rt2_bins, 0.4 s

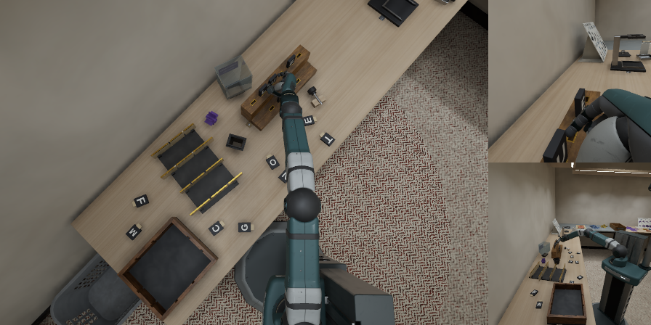R 103 -850 146, 51 -47 -72, -67 -74 1, 31, tips 15 15 124, 15 77 126, 6 44 65. Base. Camera 221 -300 1221, 0 -19 -98, -100 -1 0

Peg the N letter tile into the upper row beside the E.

0 107 161 142 113 152 134 151 128 125 128 128 134 127 128 127 132 128 128 128
